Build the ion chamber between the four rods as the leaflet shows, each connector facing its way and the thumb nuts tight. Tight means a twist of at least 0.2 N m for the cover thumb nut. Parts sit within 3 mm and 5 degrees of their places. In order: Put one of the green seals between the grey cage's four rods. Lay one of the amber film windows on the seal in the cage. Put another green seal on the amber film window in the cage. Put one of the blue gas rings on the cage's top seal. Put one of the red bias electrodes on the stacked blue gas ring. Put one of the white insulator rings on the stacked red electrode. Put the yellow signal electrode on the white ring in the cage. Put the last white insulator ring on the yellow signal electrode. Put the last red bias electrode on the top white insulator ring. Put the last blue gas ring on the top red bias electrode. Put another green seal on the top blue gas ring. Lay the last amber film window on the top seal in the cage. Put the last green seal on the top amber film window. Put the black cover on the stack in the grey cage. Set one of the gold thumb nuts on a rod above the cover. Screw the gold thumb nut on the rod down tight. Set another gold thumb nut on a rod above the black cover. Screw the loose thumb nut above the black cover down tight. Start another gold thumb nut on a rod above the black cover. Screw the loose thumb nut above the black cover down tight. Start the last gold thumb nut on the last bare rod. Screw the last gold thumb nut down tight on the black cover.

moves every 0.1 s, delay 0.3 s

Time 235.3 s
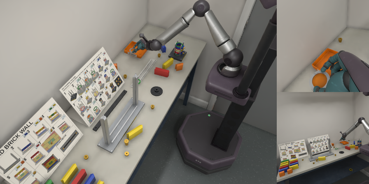C550 R494786595429570508515504599024t515520624i516573626m506545563r490543556l478542551e594693576

R575481514497512501500e550466484
R575484514497512501500
R576487514497512501500
R576489514497512501500
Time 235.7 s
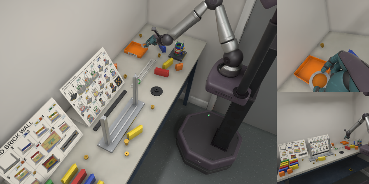C550 R516777599430570514528508596023t515521624i516572626m506545563r490543556l478542551e609680573

R576491514497512501500
R576493514497512501500t503527492i501473491m500501499r500500499
R575496514497511501500t502523494i500477493
R572499513497511501500t502521495i500479494
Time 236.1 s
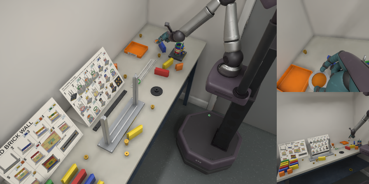C550 R539773603431570521539512591023t515521624i518572626m506545563r490543556l478542551e624670565

R567502512497510501500t502513497i500486496
R555506509498509501500
R541509506498507500500
R525509504
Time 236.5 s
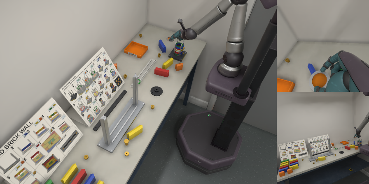C550 R562771608433569527550515585024t514521624i516572626m506546562r490543556l478542551e635663554

hold
R505502501500501500500
hold
hold
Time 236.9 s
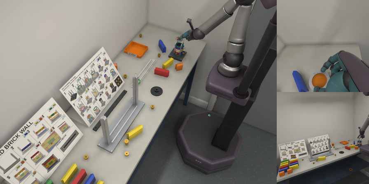C550 R576773610435570531557517581024t515520624i516572625m506546562r490543556l478542551e638662549

hold
hold
hold
R501500499
R501501499
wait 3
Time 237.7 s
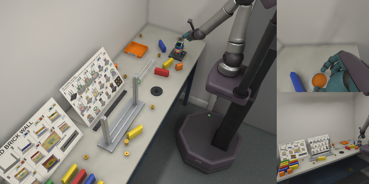C550 R578774610435570531557517580024t515520624i516572625m506546562r490543556l478542551e639662549

hold
R501501500499500499500
R501503500498499498500e502501504
R501505500e502503507
R501507500
R501509501
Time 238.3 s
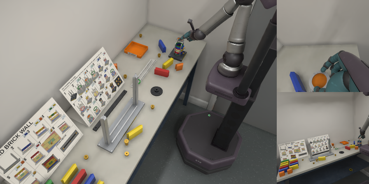C550 R578775610435570531557517580024t515520624i516572625m506546562r490543556l478542551e638662549

R501511500
R500512499
R500511499
R500510499
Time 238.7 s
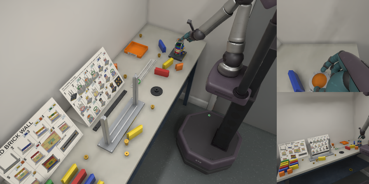C550 R578777610436571529557518580024t515520624i516572625m506546562r490543556l478542551e639663552

R501508499
R501506499
R501504500
hold
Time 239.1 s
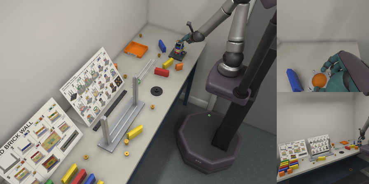C550 R578780610436571529557518580024t515520624i516572625m506546562r490543556l478542551e638665558

R502502502
hold
R502501501
R501502500
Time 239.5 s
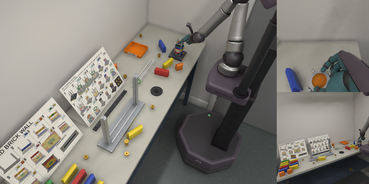C550 R578782610436571529557518580024t515520624i516572625m506546562r490543556l478542551e638666560

R501504500
R500504498502500498500
R499503497505500496500
R499503496508500494500
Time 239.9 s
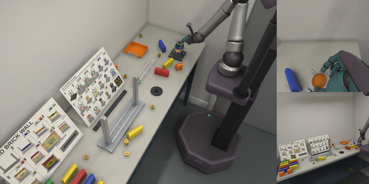C550 R578782611436571529557518580024t515520624i516572625m506546562r490543556l478542551e638666561

R499504496511500493500
R499504497510500493500
R499503497508500495500
R499501498505500497500
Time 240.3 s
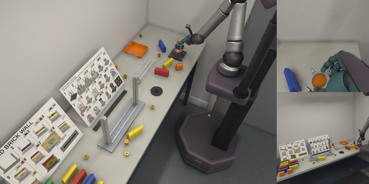C550 R578784610439572532557513581025t515520624i516572625m506546562r490543556l478542551e636668563

hold
hold
hold
hold
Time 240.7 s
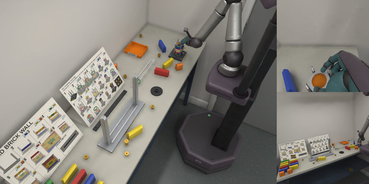C550 R577785610443573539558502582025t515520624i516572625m506546562r490543556l478542551e631671568

R501500500i500487497
Rt501510499i500492499m500499503r500499502l501499501
Rt500501500i499501500m500499506r500498507l501498505
Rt500495500i500506500m500498508r500498506l500499506
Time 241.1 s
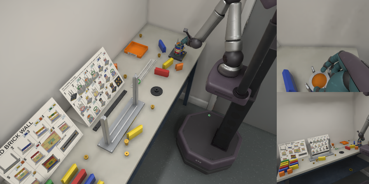C550 R577785610444573539558500582025t515520624i516572625m506546562r490543556l478542551e630671568

Rt500494500i500507500m500500506l500499507
Rt500494500m500500506r500498503
Rt500498500m500500504r500499503
hold
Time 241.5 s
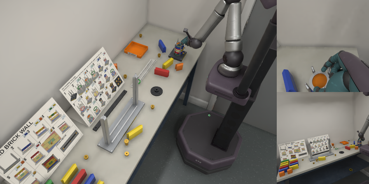C550 R577785610444573539558501582027t515518624i515576625m506544570r490541562l478540556e630671568

R501498499
R501488499r500501501l501500500
R499477499t500494500i500506500
R491468496500497500500t500493500i500507500
R480467492500493500500
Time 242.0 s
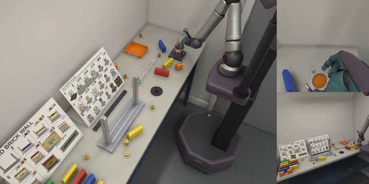C550 R577785610444573539558501582033t515514624i515579625m506544574r490540565l478539559e630671568

R463475487500487500500e504490479
R449487482501483500500e495500499
R439497480501480500500e486509516
R434504478500479500500e480514524
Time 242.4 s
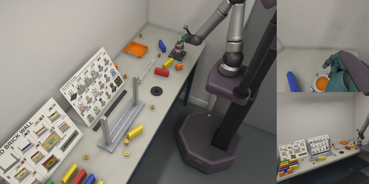C550 R575777609443573538556500583042t515508624i515586625m506544574r490540566l479539560e633666558

R433506476500478500500e476517527
R434508474500478500500
R436509470501478500500
R438510467501478500500
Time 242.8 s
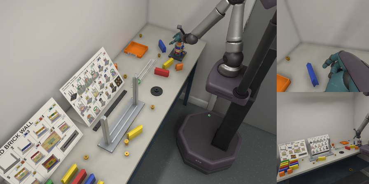C550 R558775603437573527539500592043t515508624i515586625m506544574r490540566l479539560e630667560

R441510462500478500500
R444510458500478501500
R448510453500478501500e472520514
R452509449500478501500e471521512
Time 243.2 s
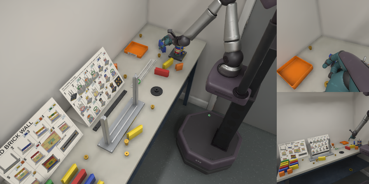C550 R537778594433573512517499599043t515508624i515586625m506544574r490540566l479539560e622672568

R456509444500478500500e472520509
R460509441501478500500
R464510439501478500500
R467512438501478500500
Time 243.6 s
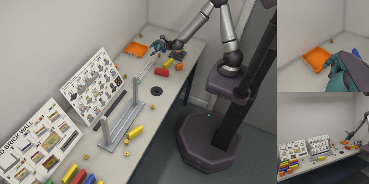C550 R519781580432573496493499600043t515508624i515586625m506544574r490540566l479539560e612678572

R469516438500478501500
R470520439500478501500
R474526446500479501500
R478531455500481500500e468537509
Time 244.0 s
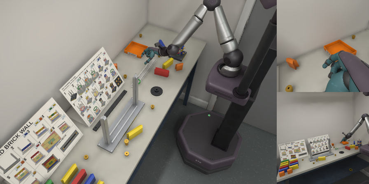C550 R507784562435573481470498595043t515508624i515586625m506544574r490540566l479539560e603684573

R485533468500484500500
R491531480500487500500
R496522490
hold
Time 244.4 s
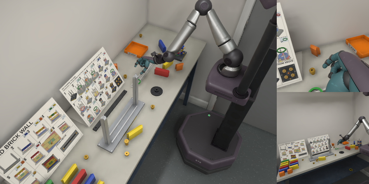C550 R498792544440573467450498586043t515508624i515586625m506544574r490540566l479539560e593693574

hold
hold
hold
hold
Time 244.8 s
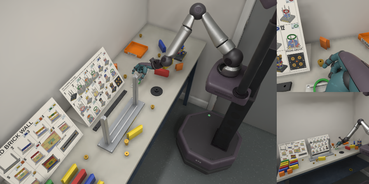C550 R495800538445573461440498580043t515508624i515586625m506544574r490540566l479539560e588701578

hold
hold
R502498501
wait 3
R501499500
hold
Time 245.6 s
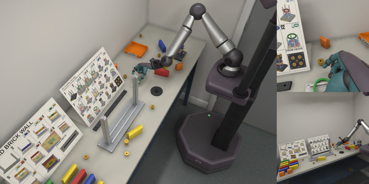C550 R495800539445573460440498580043t515508624i515586625m506544574r490540566l479539560e588701578

hold
R501508500
R501516500
R502524499
R502527499
R502525499
R501521500
